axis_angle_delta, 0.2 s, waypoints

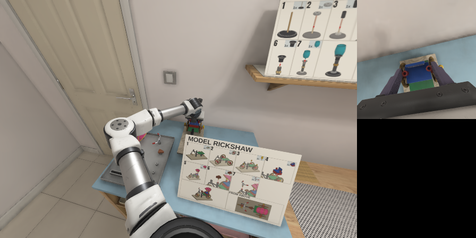R 902 3 121, 55 -5 -83, -8 -100 0, 70. Base. Head 9 38. Camera 255 13 627, 78 12 -62, 16 -99 0

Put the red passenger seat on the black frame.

position: 0.0 0.0 -0.1; rotation: 0.82 0.57 -0.04 0.1; gripper: 8.1
base: 0.0 0.0 0.0
